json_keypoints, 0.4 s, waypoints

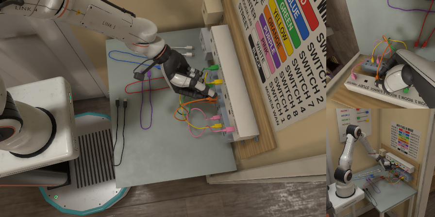R 660 -33 234, 76 -65 -3, -2 3 -100, 0, tips 21 54 177, 22 83 179, 9 64 89, -14 61 80, -31 59 72. Camera 451 -270 920, 7 32 -95, 97 -24 -1
{"arm": {"points": [568.7, 45.2, 238.2, 659.7, -33.5, 244.3, 659.3, -32.9, 224.3], "thumb": [21.0, 54.1, 177.0], "index": [22.2, 82.6, 179.5], "middle": [9.4, 64.0, 88.9], "ring": [-14.0, 60.6, 79.5], "little": [-31.1, 59.3, 72.4]}}

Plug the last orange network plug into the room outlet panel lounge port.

{"arm": {"points": [574.9, 45.5, 236.1, 665.9, -33.1, 242.3, 665.7, -32.4, 222.3], "thumb": [22.2, 67.6, 172.8], "index": [25.0, 64.9, 173.7], "middle": [9.3, 63.4, 88.7], "ring": [-14.6, 60.4, 79.3], "little": [-30.2, 58.3, 73.1]}}
